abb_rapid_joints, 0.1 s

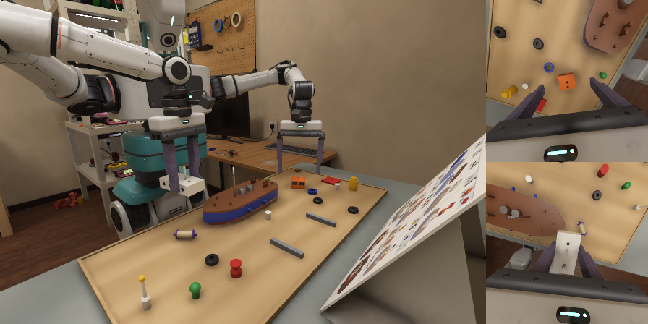R joints 118 39 -112 124 -74 76 72, 353 -141 946, 0 0 -100, 11 -99 0, 53. L joints 110 51 -117 106 -81 76 -11, 446 253 895, 0 -1 -100, -88 -47 0, 116. Torso joints 338. Base. Camera 837 -449 1161, -65 70 -29, 74 67 -3
T_ROB_R: MoveAbsJ [118.0,39.2,-112.0,123.9,-73.7,75.7,72.1], vmax, fine, tool0;
T_ROB_R: g_MoveTo 53.1;
T_ROB_L: MoveAbsJ [109.6,50.9,-116.8,106.4,-80.9,75.7,-10.8], vmax, fine, tool0;
T_ROB_L: g_MoveTo 116.3;
Set_torso [337.6];
Set_base [0.0,0.0,0.0];

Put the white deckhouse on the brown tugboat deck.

T_ROB_R: MoveAbsJ [121.2,33.6,-112.7,121.3,-69.6,73.8,94.7], vmax, fine, tool0;
T_ROB_R: g_MoveTo 43.1;
T_ROB_L: MoveAbsJ [108.9,50.6,-117.2,106.5,-81.7,75.0,-10.3], vmax, fine, tool0;
Set_base [0.0,-0.1,0.0];
